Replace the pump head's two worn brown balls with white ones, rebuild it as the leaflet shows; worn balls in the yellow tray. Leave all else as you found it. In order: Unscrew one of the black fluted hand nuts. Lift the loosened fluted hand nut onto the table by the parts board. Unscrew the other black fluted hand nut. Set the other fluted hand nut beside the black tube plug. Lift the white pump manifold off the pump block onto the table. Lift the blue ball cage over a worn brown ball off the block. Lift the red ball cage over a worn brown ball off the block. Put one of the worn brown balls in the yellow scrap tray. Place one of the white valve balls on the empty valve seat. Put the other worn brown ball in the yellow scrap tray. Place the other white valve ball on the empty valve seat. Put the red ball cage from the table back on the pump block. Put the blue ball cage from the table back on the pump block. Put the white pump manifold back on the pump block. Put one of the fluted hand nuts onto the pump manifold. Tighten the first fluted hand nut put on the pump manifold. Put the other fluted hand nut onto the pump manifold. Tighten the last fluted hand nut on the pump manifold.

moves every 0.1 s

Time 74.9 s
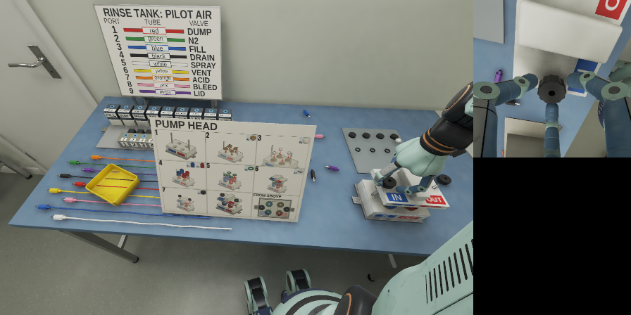C553 R601617320500600501463501407041t500472646i525514647m476514646e553507264 E490553

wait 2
Rt500504500i495497499m504498500
hold
Ri495497500
Rt500504500i496498500m504498500
Ri496498500m499500500
Rt500499500i498499499m501499499
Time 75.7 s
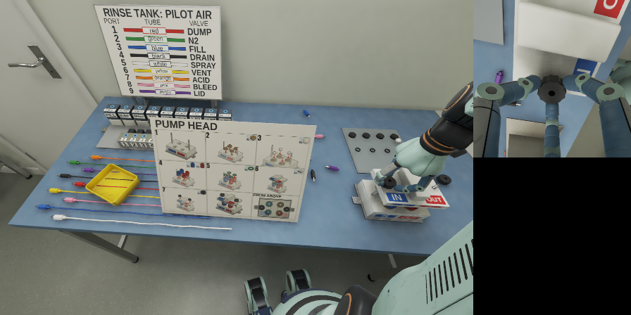C553 R601617320500600501463500407032t500476647i520512647m478512646e553507264 E490553

Rt500503498i494496497m507496497
Rt500507497i489494495m512493495
R500500500500498500500i491495496m510494496
R500500500500488500500i491495496
R500500500500475500500i491495496
R500500500500462500500m510496496
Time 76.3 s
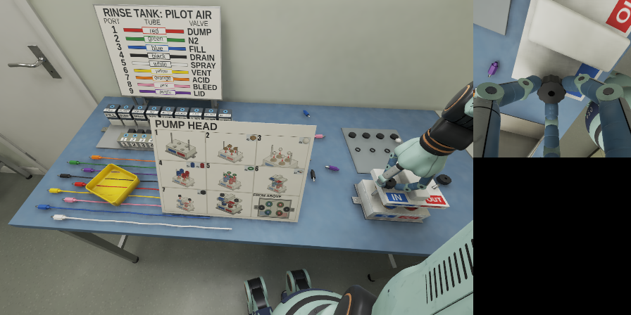C553 R601618320500600500489500401030t500477646i519511646m480511646e553507264 E490553

R500500500500452499500i491494496
R500500500500448499500t500508497i489493495m512495495
R500500500500446500500t500509496i488492494m513494494
R500500500500446500500
R500500500501447500500
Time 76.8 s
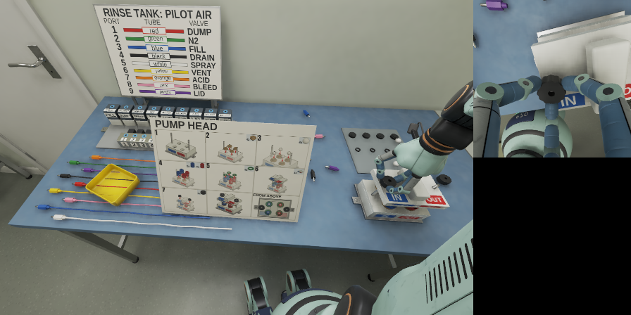C553 R601618320500600500576500435029t500477646i519511646m480511646e553507264 E490553

R500499500501446500500
R500499500500446500500
R500500500500447499500
R500500499500446499500
R500499499500447500500
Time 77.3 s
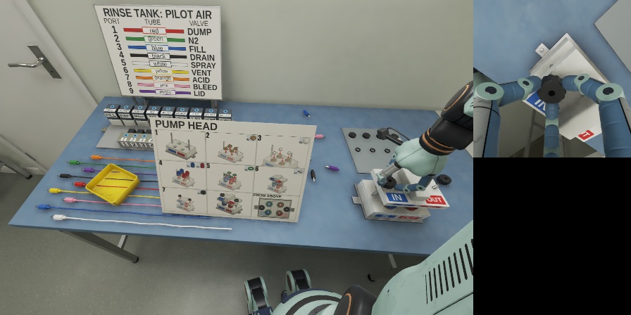C553 R601618320500600500595500530029t500477645i519511646m481511646e553507264 E490553

R500499499500446500500
R500500499500447500500
R500499499500446500500
R500499499500446500500
R500500499501446499500
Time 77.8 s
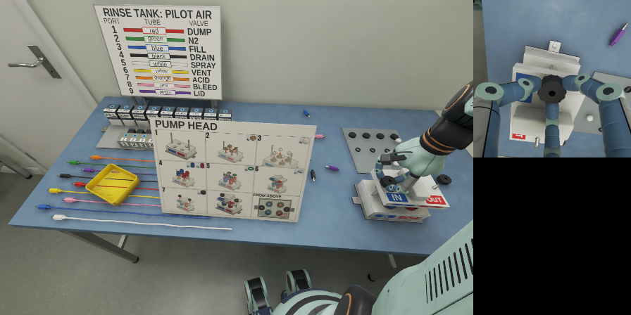C553 R601618320500600500526500597029t500477645i519511646m481511646e553507264 E490553

R500499499501447499500
R501499499500447500500
R501500500499446500500
R501499500500447499500
R501499500501447499500
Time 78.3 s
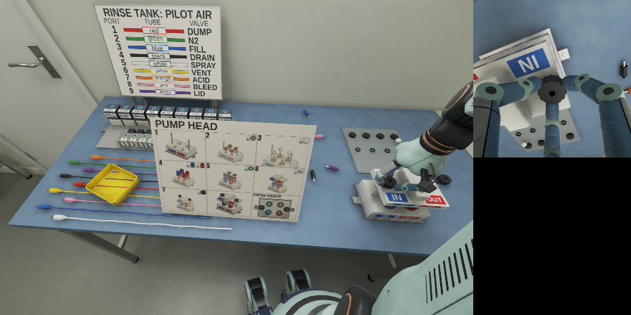C553 R601617320500600501433499574029t500477645i519511646m480512646e553507264 E490553

R501499500500446499500
R501499500500446499500
R500499500500447500500
R501499500500447500500
R501500500500448499500
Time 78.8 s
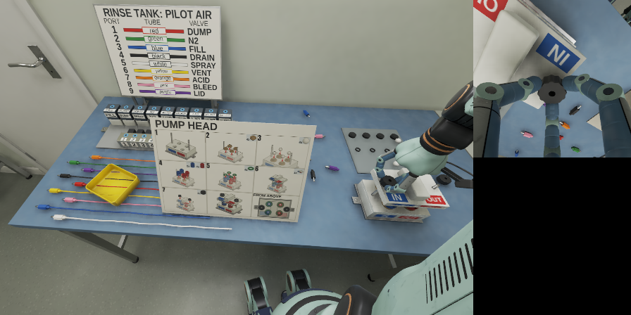C553 R601617320500600500401500483029t500477645i519511646m480512646e553507264 E490553

R500499500501456499500
R500499500501468500500
R501500500500482500500
hold
R500499500
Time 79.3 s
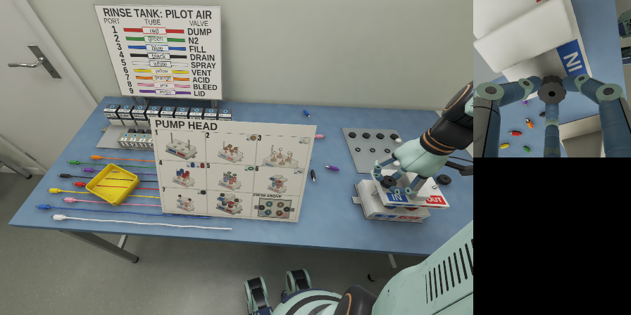C553 R601617320500600500416500446029t500477645i519511646m480511646e553507264 E490553

hold
Rt500506498i490493495m510495496
Rt500502500i497498499m503498499
Rt500499500i501501500m499501500
Rt500497500i503502500m497502500
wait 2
R500500500500502500500i502501500
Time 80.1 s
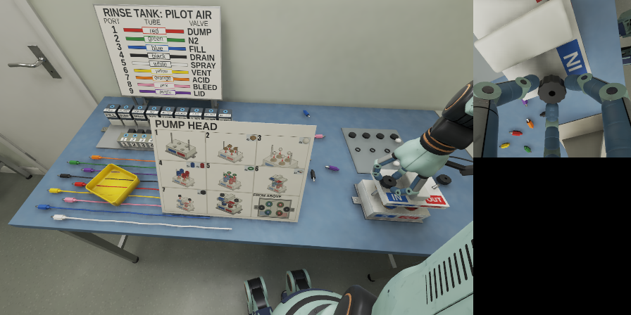C553 R601617320500600500416500446036t500474646i522513646m477513646e553507264 E490553

R500500500500512500500t500499500i502501500m499501500
R500500500500525500500t500498500i502501500
R500500500500539500500t500498501
R500501500500548501500m499500501
R500501500500552501500
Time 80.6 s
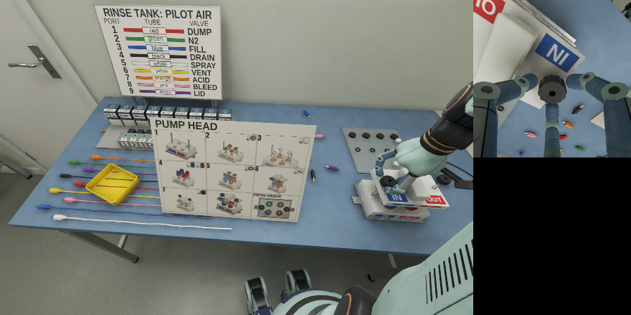C553 R601617320500600501400500497040t500472646i524514646m476514646e553507264 E490553

R500500500499554501500i501500500
R500500500499554500500
R500500500500553500500
R500500500500554500500
R500500500500554501500
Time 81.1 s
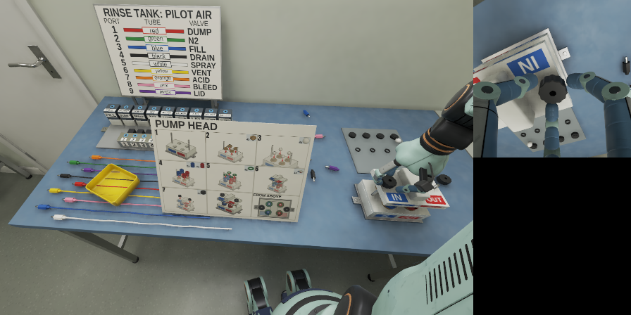C553 R601617320500600500445500583041t500472647i525514646m475514647e553507264 E490553

R500500500500553501500
R500500500500553500500
R500500500500553500500
R500500500500554501500
R500500500500553501500
